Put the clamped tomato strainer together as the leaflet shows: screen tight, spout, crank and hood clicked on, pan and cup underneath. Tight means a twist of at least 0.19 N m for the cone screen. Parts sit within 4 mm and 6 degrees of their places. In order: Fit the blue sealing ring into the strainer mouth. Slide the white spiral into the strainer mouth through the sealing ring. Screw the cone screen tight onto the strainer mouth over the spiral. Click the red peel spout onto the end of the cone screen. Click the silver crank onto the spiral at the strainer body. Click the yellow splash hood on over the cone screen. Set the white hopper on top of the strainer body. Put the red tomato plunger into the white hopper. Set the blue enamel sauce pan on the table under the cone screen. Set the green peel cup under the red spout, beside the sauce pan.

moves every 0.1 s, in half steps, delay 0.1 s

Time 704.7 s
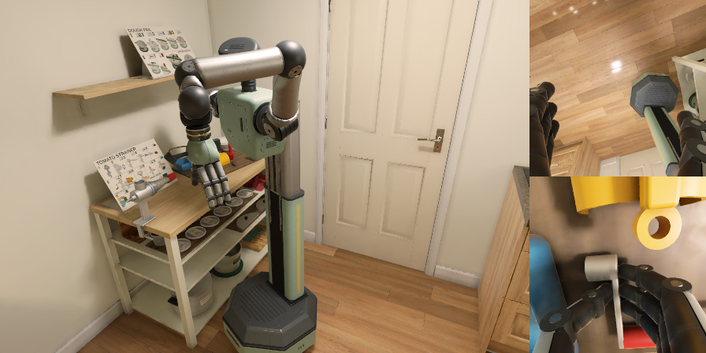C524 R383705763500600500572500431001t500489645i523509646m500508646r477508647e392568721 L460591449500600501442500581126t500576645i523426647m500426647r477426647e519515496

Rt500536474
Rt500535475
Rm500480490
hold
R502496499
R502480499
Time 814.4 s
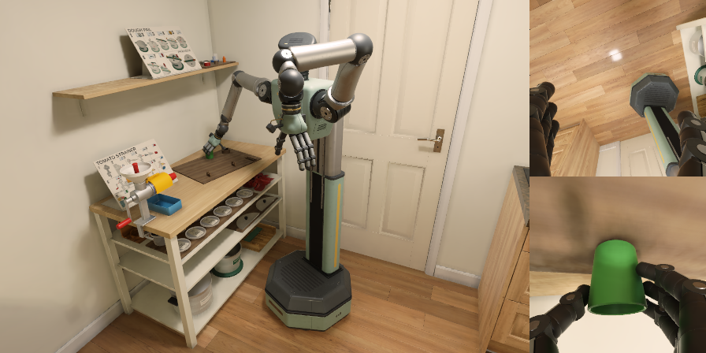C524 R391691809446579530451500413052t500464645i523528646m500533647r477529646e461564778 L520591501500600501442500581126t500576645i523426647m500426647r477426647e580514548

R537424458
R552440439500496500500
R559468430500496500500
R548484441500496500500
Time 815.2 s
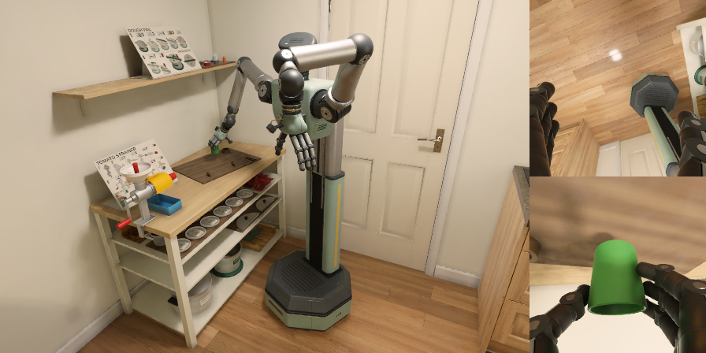C524 R405677792445579528454500411052t500464645i523528646m500533647r477529646e469547778 L520591501500600501442500581126t500576645i523426647m500426647r477426647e579514548

hold
hold
B501505507
B502513520
R504494494500500500500 B504523535
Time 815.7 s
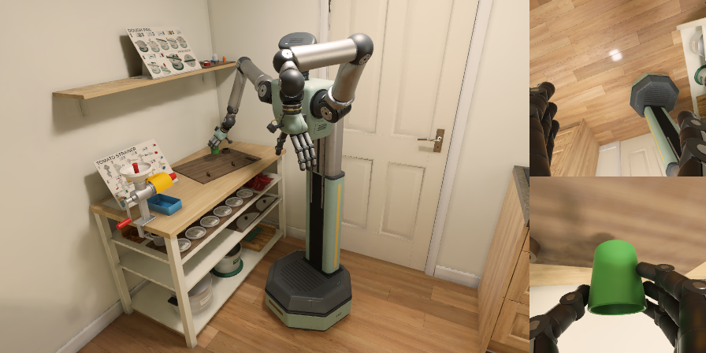C524 R403678789445579527456500410052t500464645i523528646m500533647r477529646e467547773 L523591500500600500440500580126t500576645i523426647m500426647r477426647e584514546

R507490491 B505531547
B506539557
B506544566
B506546571
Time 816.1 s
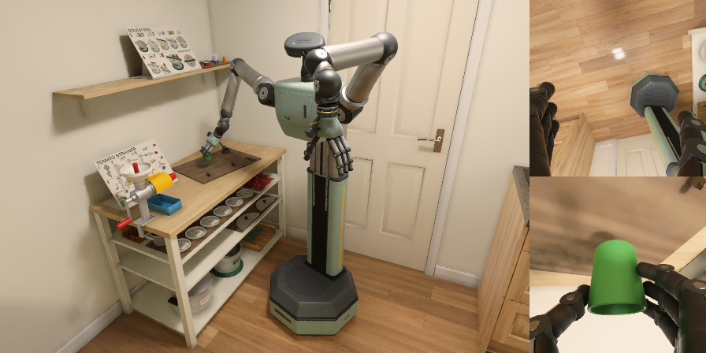C524 R393677750441579518470500405052t500464645i523528646m500533647r477529646e458547743 L556591483500600501429500570126t500576645i523426647m500426647r477426647e612515539

B506547572
B506547570
B505543565
B505537558
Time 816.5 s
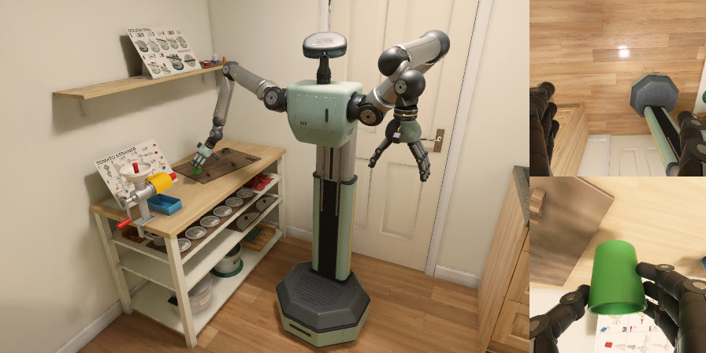C524 R390677696439579505491500400052t500464645i523528646m500533647r477529646e455547703 L607591470500600501415500553126t500576645i523426647m500426647r477426647e648514537

B504531548
B504524536
B503514522
B501505509
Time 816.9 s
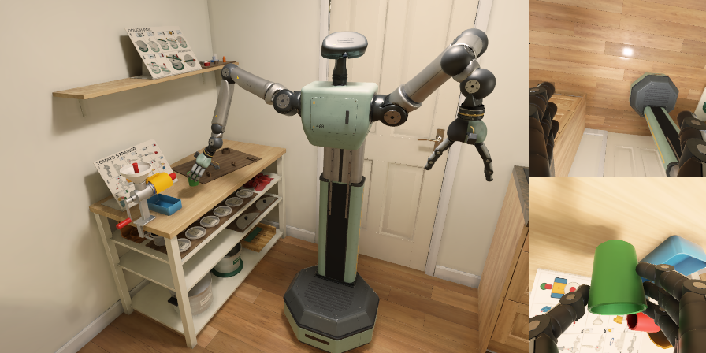C524 R394677662438579497505500400052t500464645i523528646m500533647r477529646e456547681 L640592468499600501409499541126t500576645i523426647m500426647r477426647e668514539

hold
hold
hold
hold
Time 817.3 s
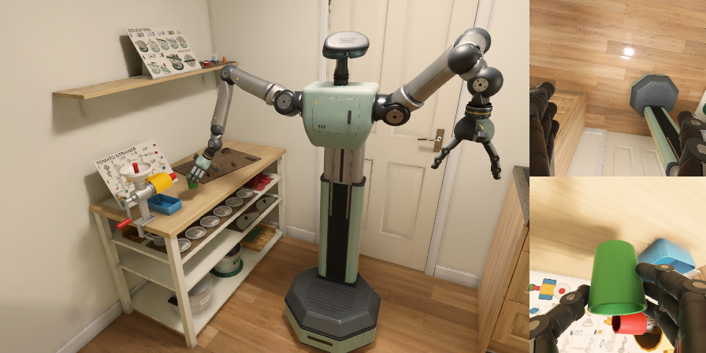C524 R393678661439579496506500400052t500464645i523528646m500533647r477529646e456547681 L640591469500600500409500541126t500576645i523426647m500426647r477426647e668514539

hold
hold
hold
hold
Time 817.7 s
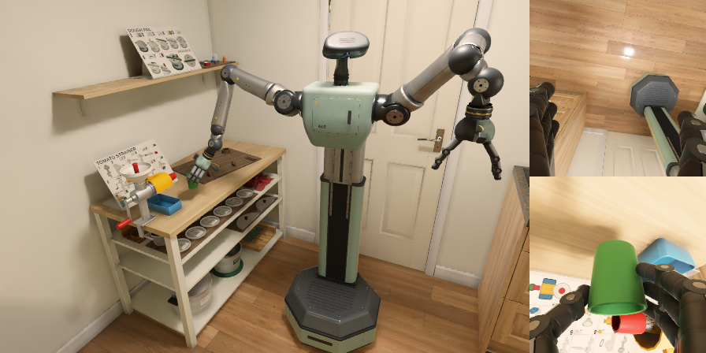C524 R394677661439579496506500400052t500464645i523528646m500533647r477529646e456547681 L641591468500600501409500541126t500576645i523426647m500426647r477426647e668514539

R494512507500498500500
R485528512499494498500
R474546516500490496500
R461558517500490496500
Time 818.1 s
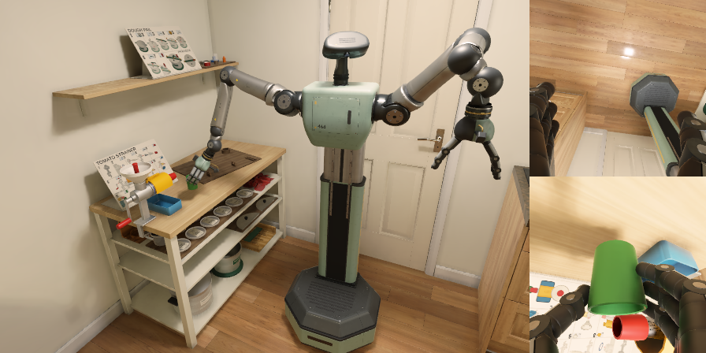C524 R391682662440580494509500400052t500464645i523528646m500533647r477529646e453553680 L640591468500600501409500541126t500576645i523426647m500426647r477426647e668514539

R449554513499492498500
R440542506499494498500
R439528498
R441518492
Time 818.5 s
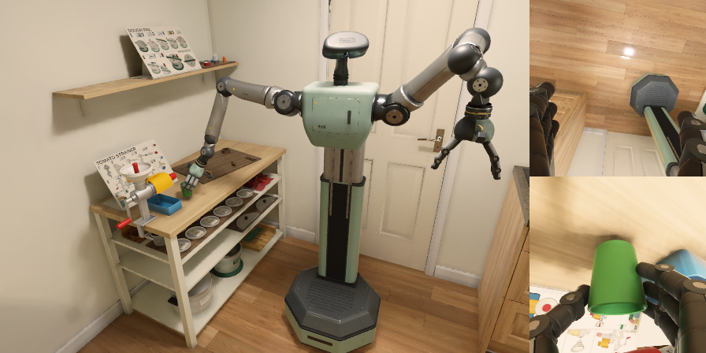C524 R379693664442581491514499401052t500464645i523528646m500533647r477529646e449565677 L640591468500600501409500541126t500576645i523426647m500426647r477426647e668514539

R454510492501500502500
R468504495
R485500499
R498498501
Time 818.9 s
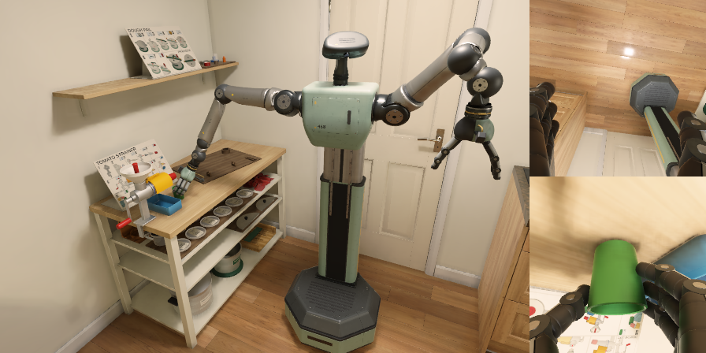C524 R369696663442581491514499401052t500464645i523528646m500533647r477529646e447571675 L640591468500600501409500541126t500576645i523426647m500426647r477426647e668514539

hold
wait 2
R505498502
R507500502
R505500502
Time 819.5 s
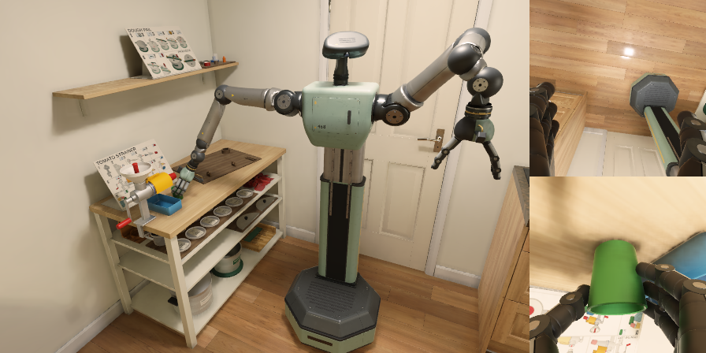C524 R370696663442581491514500401052t500464645i523528646m500533647r477529646e447571675 L640591468500600501409500541126t500576645i523426647m500426647r477426647e668514539

R503502501
R503504501
R503504501
R503502501
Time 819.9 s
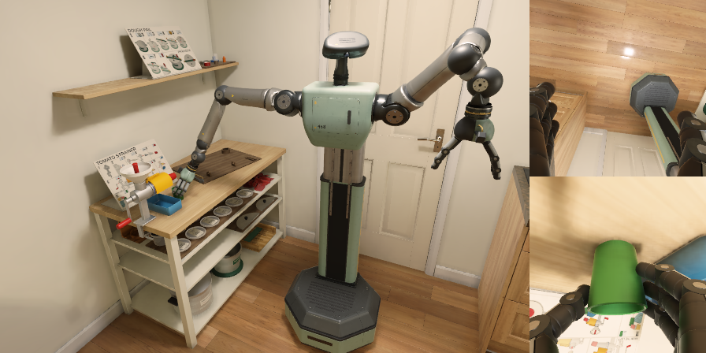C524 R370697663442581491514500401052t500464645i523528646m500533647r477529646e447572675 L640591468500600501409500541126t500576645i523426647m500426647r477426647e668514539

R504504500499500498500
R503498501500500500500
hold
hold
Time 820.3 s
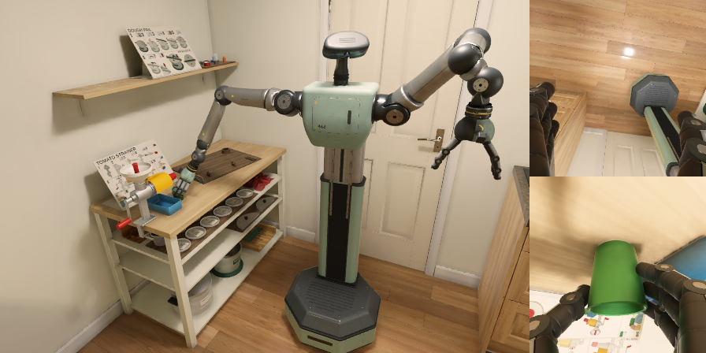C524 R370697663441581491514500401052t500464645i523528646m500533647r477529646e447572675 L640591468500600501409500541126t500576645i523426647m500426647r477426647e668514539

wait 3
R502498499t500511498i500496499m500490498r500495499
R502498499499500498500t500505500i500498500m500496500r500498500
Rt500499500i500501500m500501500r500501500
hold
Ri500501500m500501500r500501500
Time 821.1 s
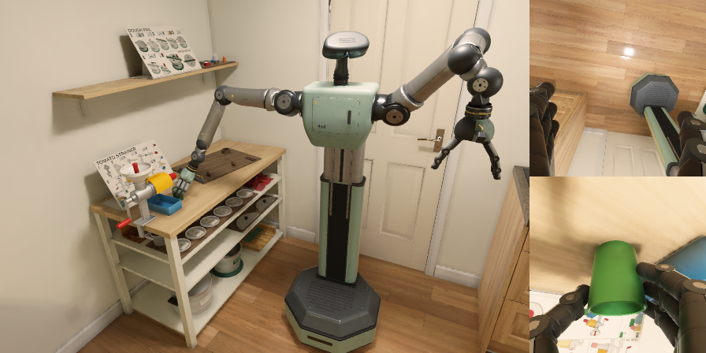C524 R370697663442581491514499401055t500462645i523529646m500535647r477531647e447571675 L640591468500600501409500541126t500576645i523426647m500426647r477426647e668514539

Rt500499500i500501500m500501500r500501500
Rt500498500i500503500m500502500r500502500
Rt500494500i500508500m500506500r500507500
Rt500491500i500513500m500508500r500512500
Rt500489500i500515501m500510500r500514500
Rt500493500
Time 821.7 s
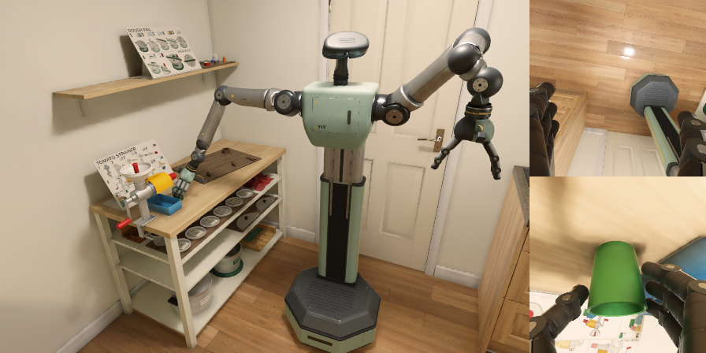C524 R370697663442581491514499401068t500456645i523538646m500541647r477539647e447572675 L640591468500600501409500541126t500576645i523426647m500426647r477426647e668514539

Rt500497500i500506500
R504496500
R514490503
R528480506
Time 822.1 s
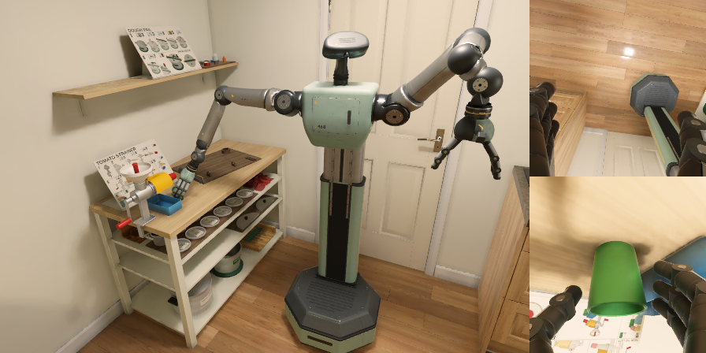C524 R370697663442581491514499401077t500451645i523547647m500546647r477546647e447570675 L640591468500600501409500541126t500576645i523426647m500426647r477426647e668514539

R549466509
R568450510
R573430511
R569414512
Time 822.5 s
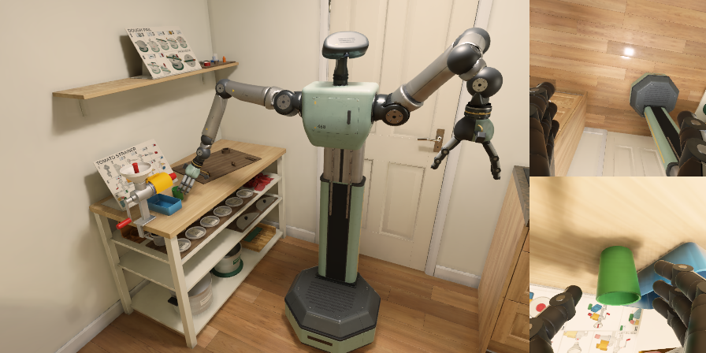C524 R382689664442581491514499401077t500451645i523547647m500546647r477546647e452556679 L640591468500600501409500541126t500576645i523426647m500426647r477426647e668514539

R560414511
R550420509
R536440505
R523460504
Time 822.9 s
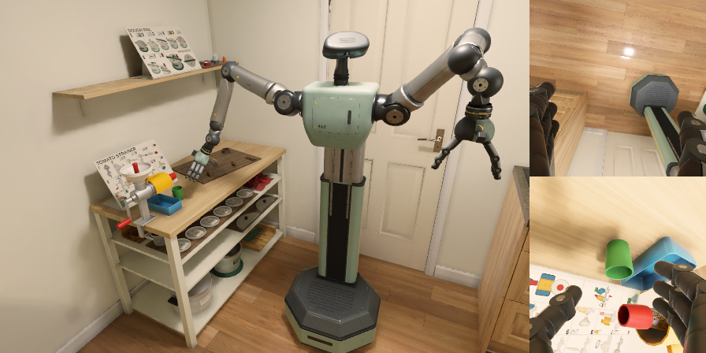C524 R394671666442581491514500401078t500451645i523547647m500546647r477546647e460539681 L640591468500600501409500541126t500576645i523426647m500426647r477426647e668514539

R512480504
hold
hold
hold
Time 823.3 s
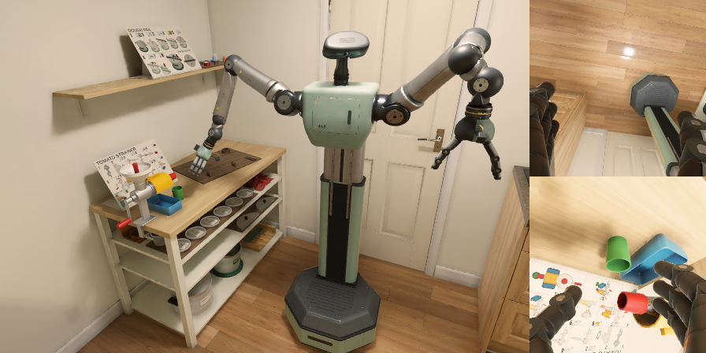C524 R396667667442581491515499401078t500451645i523547647m500546647r477546647e462537681 L640591468500600501409500541126t500576645i523426647m500426647r477426647e668514539

hold
hold
hold
hold
